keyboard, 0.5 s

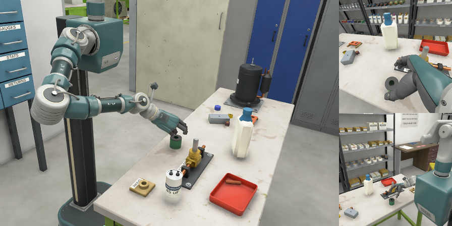R 61 581 1039, 28 76 59, 90 1 -44, 82, tips 15 -2 125, 23 95 125, 6 95 126, -10 40 66, -21 39 59. Base. Camera 1525, 3 44 90, 100 -7 0

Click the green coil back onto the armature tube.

> f9
